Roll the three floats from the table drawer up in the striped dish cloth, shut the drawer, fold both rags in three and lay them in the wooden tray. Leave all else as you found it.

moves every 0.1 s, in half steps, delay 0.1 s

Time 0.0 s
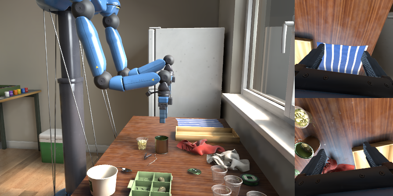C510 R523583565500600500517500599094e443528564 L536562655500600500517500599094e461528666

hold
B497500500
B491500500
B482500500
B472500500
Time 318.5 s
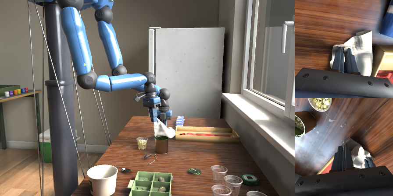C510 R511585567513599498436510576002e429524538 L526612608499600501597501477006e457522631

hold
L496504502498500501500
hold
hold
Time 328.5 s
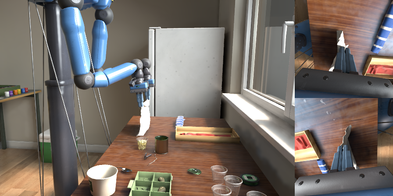C510 R494569588511599498402511517002e426524540 L504569644507600498598493483003e421524637

R539526494 L541526493500500496500
R541528493 L541526495500500496500
R541528493 L541526495498500496500
R541526493 L541528493498500496500
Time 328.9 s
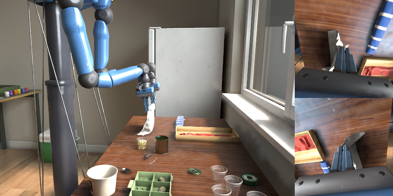C510 R502575587512599498402512517002e429524542 L512575643510600499598490483003e426525638

R541528493 L541528493
R539528494 L539528494501500497500
R538528492 L539528494
R538528492 L539530494499500498500
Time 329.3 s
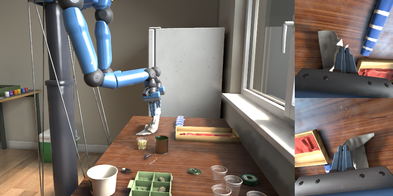C510 R512582585511599498402512517002e437522545 L522582641512599498598488483003e435525639

R539530494 L539530494
R539530494 L539530494499500498500
R539530494 L539530494
R537530495501500497500 L536530493499500498500
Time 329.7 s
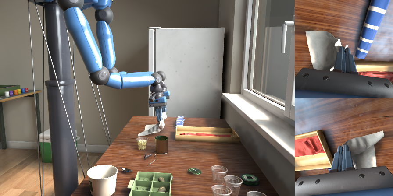C510 R520588584512599498402512517002e442520547 L530588640512599498598487483003e442525639

R533528494 L533528494
R528524494499500498500 L528524494
R524520496 L524518496
R518514496 L516514497
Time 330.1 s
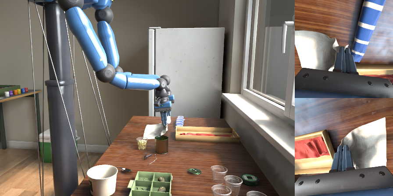C510 R527595582513599498402513517002e449517549 L537595638513599497598487483003e450524639

R513508499 L510510498
R504504500 L504504500
hold
L500498500
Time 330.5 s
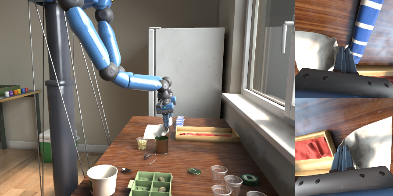C510 R529596582513599498402513517002e453515550 L539596638513599497598487483003e453523639

hold
hold
R495490498 L492490501
R489482496 L484480503
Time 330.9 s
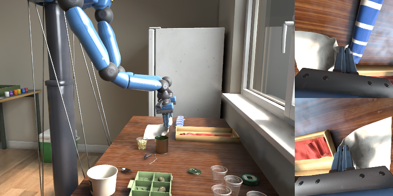C510 R529596582513599498402513517002e452516550 L539596638513599497598487483003e452523639

R485472496 L474472505
R478466494 L466468506
R473466494 L462466508
R472468495 L461468506
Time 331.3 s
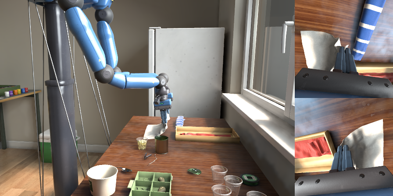C510 R525590581513599498402513517002e448518548 L533590639513599497598486483003e447524639

R472470495 L461472506
R472474495501500502500 L459474507501500502500
R474480496 L466478506
R481486497499500503500 L476486504501500502500
